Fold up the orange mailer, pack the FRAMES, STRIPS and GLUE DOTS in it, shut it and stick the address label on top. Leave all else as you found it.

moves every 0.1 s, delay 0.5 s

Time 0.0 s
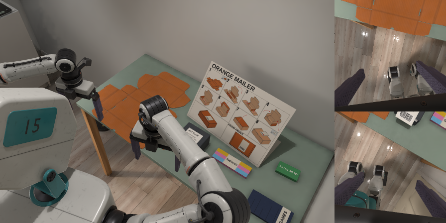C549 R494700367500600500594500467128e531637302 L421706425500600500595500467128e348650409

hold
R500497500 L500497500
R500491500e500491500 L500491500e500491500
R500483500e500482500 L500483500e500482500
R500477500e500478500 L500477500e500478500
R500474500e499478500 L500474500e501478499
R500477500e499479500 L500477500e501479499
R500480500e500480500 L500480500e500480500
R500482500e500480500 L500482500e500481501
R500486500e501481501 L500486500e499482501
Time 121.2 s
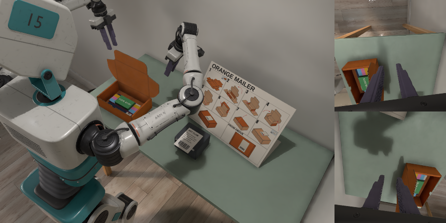C549 R501712488472594519443500418030e518669403 L429711537517598488557500582030e360652498

hold
hold
hold
hold
hold
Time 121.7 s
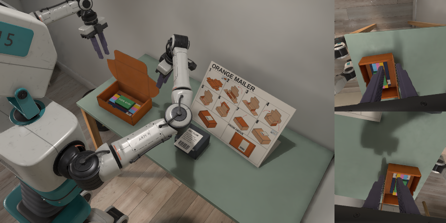C549 R495712474472594520442500419030e510669389 L424711524517598488558500581030e354652486

hold
L500499500503515498492
L500498501506532496500
R500500501 L499498502507544495500
R500500502 L499498501508551494500e502502500
L500498501509553494500
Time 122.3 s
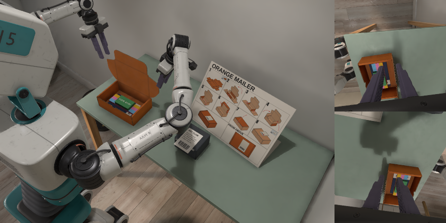C549 R495712475472594520442500419030e511669389 L424711525517598488558500581030e354652486

R499500501 L500498501510554494500
L499499501510555493500
L499500502510556493500e499502501
R500500501 L499500502510556494500
R500501501 L500500501510556494500
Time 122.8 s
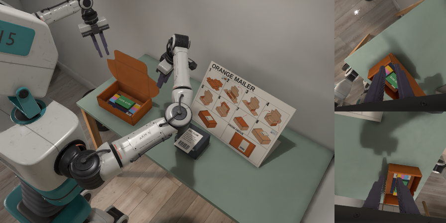C549 R495712475472594520442500418030e510669390 L423710525517598488597486522022e354654487

R500501502 L500502501509556494500
L499502502509555493500e501503501
R499499501 L500502502509554493500
R499499501 L499502501510553494500
L500503501509547495500
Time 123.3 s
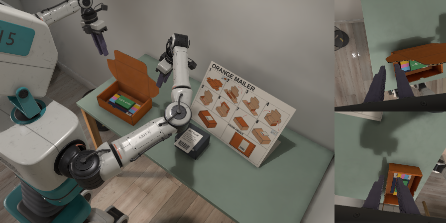C549 R495712476472594520442500419030e510669390 L423710526517598488563480425022e354656487

R499503501500500500490 L500504501506537495497e499501500
R495515504 L502516498503521497497
R492528506 L505529497502507499497
R490535508 L506537496500501500497
R489536508 L506536496500500500497
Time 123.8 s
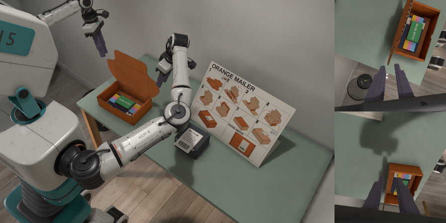C549 R494712476472594520442500419030e509669391 L423711527516598488465495406022e355659488

R492525505501500500496 L504525497
R497511502501500500480 L502512499500499500484
R500503500 L501504499
R500501499500501500500 L500502499500499500500
R498501498500507500500 L499502497500494500500
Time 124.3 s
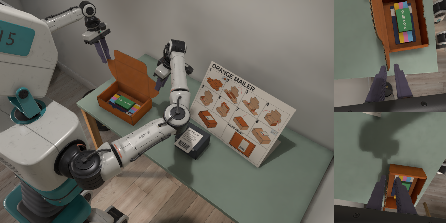C549 R491724479472594519442500419020e508676393 L425724525517598488441500419016e354666489

R496501495500514500500 L498502494500486500500
R493501493500522500500 L496502490500477500500e478496501
R490501492499529501500 L496502487499471500500e477493500
R487501492499534501500 L497502485499466500500e479492499
R485501493499537501500 L499502483499462501500
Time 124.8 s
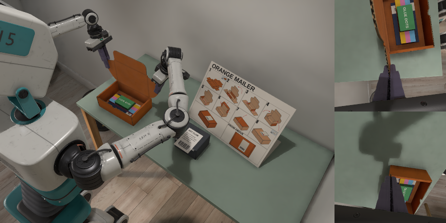C549 R489729480473594521440501420002e509678391 L426729525517598489443500418002e352667489

R483501495499539501500 L501502482499461501500
R482501498499539501500 L503502482499461501500
R482501500499538501500 L506502482499461500500
R482502502500538500500 L507502483500462499500e508490499
R482503503503536499500 L508504484502464497500e510490499
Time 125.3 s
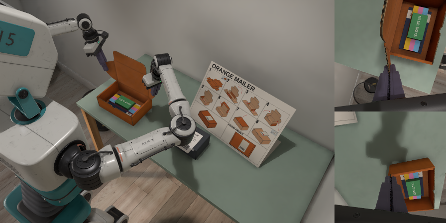C549 R484729476487594533408501460002e515677383 L424729519521598500492501400002e340664489

R483504503505533498500 L508505485504467495500e508492499
R485506502509528497500 L506507486506472493500
R487509499512521495500 L503509487509479491500
R490511496514512492500 L498512489512488489500
R493513494515504490500 L495513492514497489500
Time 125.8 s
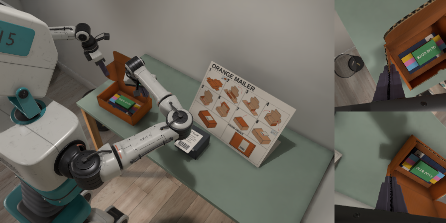C549 R475729475513593535405501532002e509674392 L426729510518597516561501421002e340659488

R495513493514499489500 L494514493514501491500
R496512493512498490500 L495513494513502492500
R497510495509497491500 L496511495511503494500e494512501
R498507496506497493500e496499504 L496508497508503497500e498507500
R499504498e498494503 L498505498504502499500
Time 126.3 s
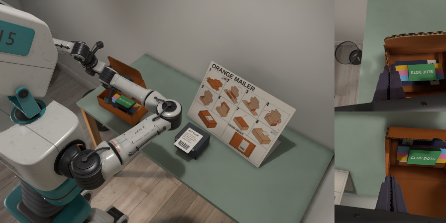C549 R468733474538580547425497566002e503678399 L427734503527587541587497450002e336661488

R500502500500499499500
hold
hold
L500501500499500501512
hold
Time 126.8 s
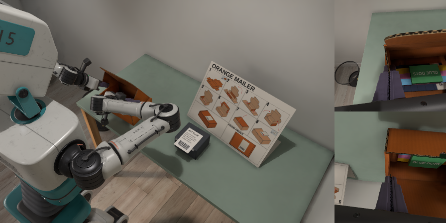C549 R466738471547561563422497562002e502680400 L425739501540571558584497446002e332666489

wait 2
L500501500
hold
L500500500
L499501499
L496503496499501501500
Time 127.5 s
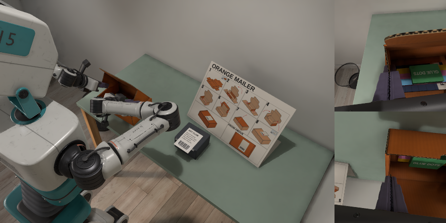C549 R466738471547561563421497562002e502680400 L425739500540571558584497446014e332666489

L489507490495503506500
L483509488492507510500
L478503500491514510500e468483490
L474495514491520509500
L476486520492524508540
L484473517495527510540
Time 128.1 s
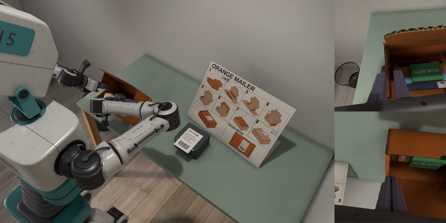C549 R466738471547561563421497562002e502680400 L424740500539572557584497445014e332666489

L492462513498530513540
R500501500 L499452509501533515540
L505445507503535517540
L513447507504536518540e541469505
L522454509504537518540e553470505
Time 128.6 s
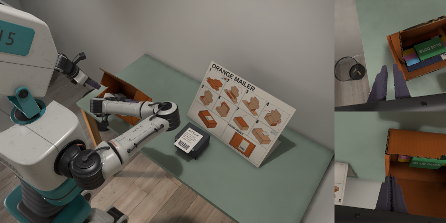C549 R466738471547561563421497562002e502679400 L411737503538587531560501420014e312659481

L534466512505536517533e566478505
L546479514505535515500e577487502
L554492505503530512500e579495497
L556500492502524510500e574500490
L550504478502514506500
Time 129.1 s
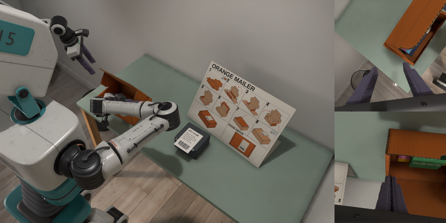C549 R466738471547561563421497562002e502680400 L414710508525596513498514401081e328645482

L540507469
L519511472500500501500
L500514481498500502500
L491518487496500502500
L490520488496500502500e492505505
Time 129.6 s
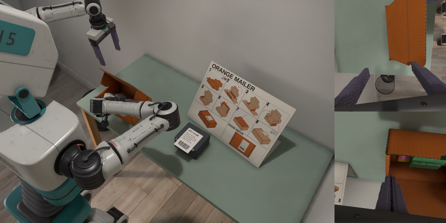C549 R466738471547561563421497562002e502680400 L441702509506599508442510419104e367642479

L490525488496500503500e494505504
L489530488496500503500
L490530489
L492526491
L498508499
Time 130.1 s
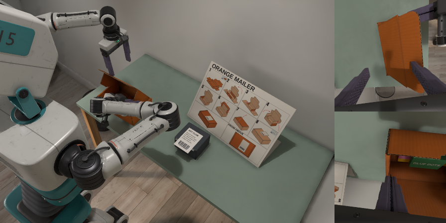C549 R466739471548561564421497562002e502680400 L446709496503600504441505419103e370644479

R503498501499501500511 L506486508
L510474513
L509474513
R498499498 L506483509e508493494
R497502495500500500500e497495503
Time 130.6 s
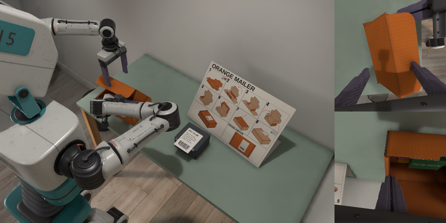C549 R466739471546561564421497561003e502680400 L442721491500600500441500419104e368648482

R494507489495499502500e499488502 L500499501
R491510482489496505486e504489496
R496508485490489508500e520491478
R504503494495481509500e533491458
R507499498499477510500e536491446
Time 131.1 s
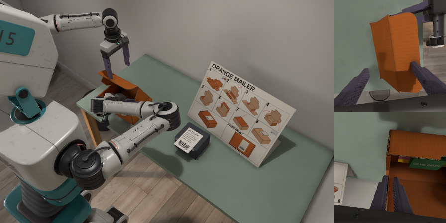C549 R466739471547562563421497561014e502678400 L446710496500600500441500419104e373645479

R507499498499477511500
R504508499500484507500
R502519500
R500519500500499501500
hold
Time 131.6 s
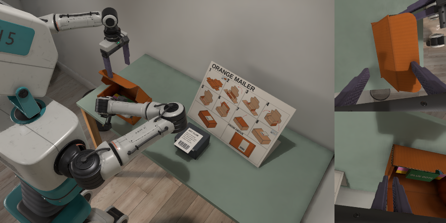C549 R465742465526574562410495544000e513673385 L445710496500600500441500419104e372645479

hold
hold
R501510499 L497513499499500501500
R501511499 L494524496498499501500
R501512499 L489529489497499502500e491508508
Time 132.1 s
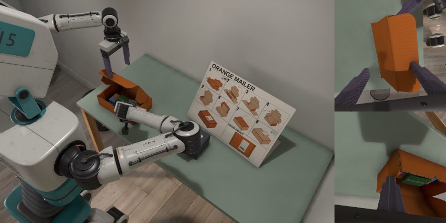C549 R466745465508574567404486526000e518676375 L445710496500600501441500419103e372645479

L485529483495500504500e492508507
L486531483494500505500e497512506
L490532488493500505500e503515504
L492529491492500506500
L494525493493501505491
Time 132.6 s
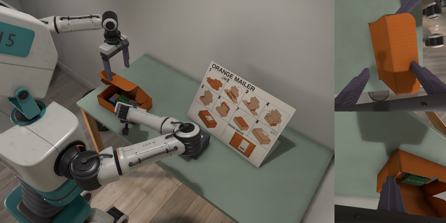C549 R466745465507574567405486526000e518676375 L444715495499600499441499419104e371648480

L498518497500501500500
L500516500506500496481
L503512504509500494500
L504506505509500493489
L505505507508500493500
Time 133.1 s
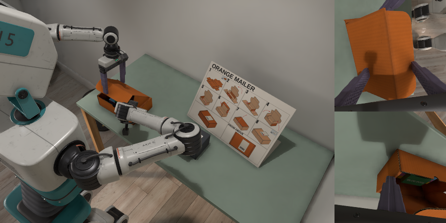C549 R466746465507574567404486526000e518676375 L437731486489598485443482420104e371656483

L505504507507500495492
L505503507506500496500e495493499
L505502507505500496500
hold
L503501505502500498500
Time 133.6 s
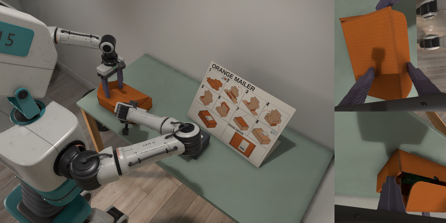C549 R466746465507574567404486526000e518676375 L437736486498600498442497419077e365654485

L503501504
hold
L502502504
L501506504506500496500
L500511503510500493500
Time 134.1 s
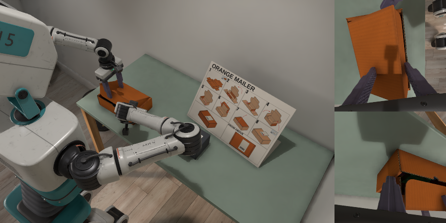C549 R466746465507574567404486526000e518676375 L438737487503600505441506419070e363652484

L500511502510500493500
L500510502509500494500
L501508502507500495500
L500507501504500497512
L499506500500500500500
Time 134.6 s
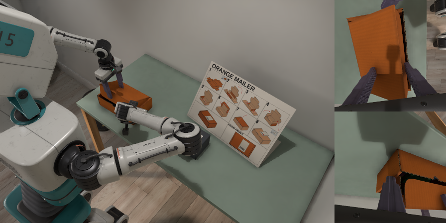C549 R466746465507574567404486526000e518676375 L438739487507599510441513420070e361651485

L498505498496500503517
L497506497492500506500e506503500
L497506496489500508500
L498508496488500509500
L498510497489501508500
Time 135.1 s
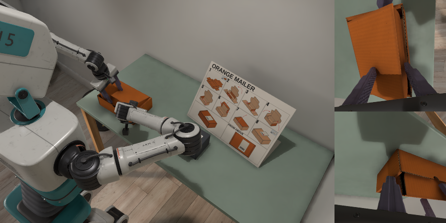C549 R466746465507574567404486526000e518676375 L437743486515596522443526422071e358651485

L499512498493501505500
L500513499496500503500
L500509499
hold
hold
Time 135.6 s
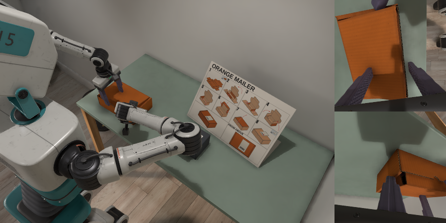C549 R466746465507574567404486526000e518676375 L436745485504600506441507419088e363655485

R501495499497501500540 L499490499
R501479499e499480501 L500474499498500502460e498487497
R500468500 L501465500499500501460e498481495
R499470499 L500469498499500500460
R500484500 L500483500499500500460
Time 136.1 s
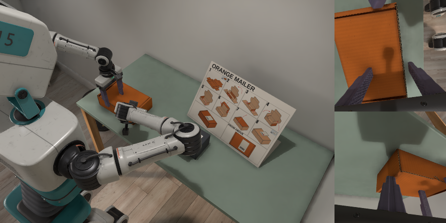C549 R466746465507574567404486526000e518676375 L436748485501600502441503419088e364657486

L500495501500500501460
L501500500500500501460
L500500500500500500460
L500501500500500500460
R500500500 L500501500
